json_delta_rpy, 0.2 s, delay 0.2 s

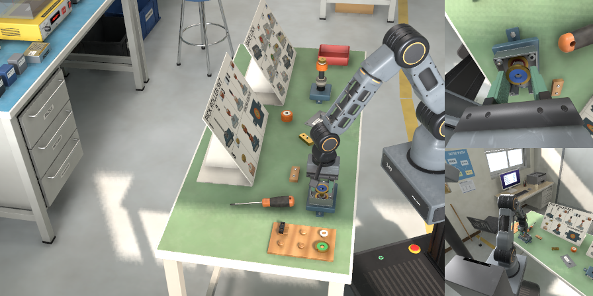R 438 -4 892, -1 0 -100, 88 -48 -1, 41. Base. Camera 1055 1266 2142, -19 -77 -61, -96 28 -5

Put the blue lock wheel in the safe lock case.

{"arm": {"position": {"x": -0.6, "y": -0.3, "z": -7.6}, "grip": 0.34}}
